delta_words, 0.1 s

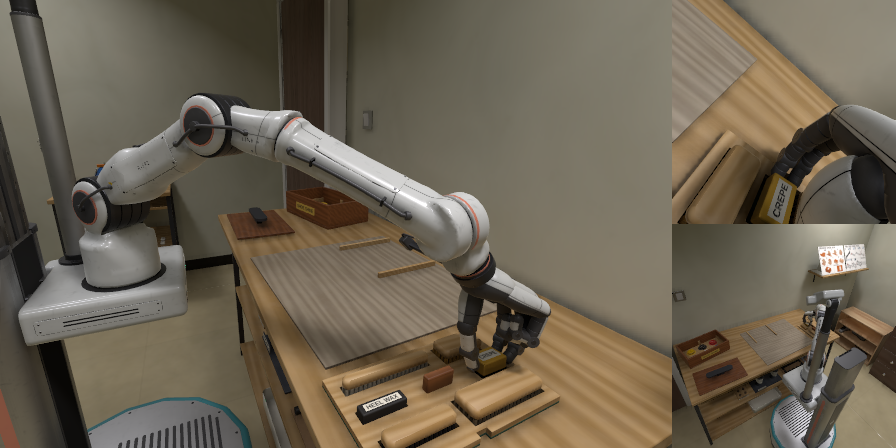R 278 399 516, 2 100 -6, 91 1 42, 51, tips 21 30 176, 34 102 178, 9 103 178, -14 61 80, -31 59 72. Base. Camera 440, 0 29 96, 100 -1 0

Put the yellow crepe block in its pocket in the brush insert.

R right 1 down 4 away 3 tipaway 0 close 15t502518497i499490498m500493498r500500500l501500500 B500500500
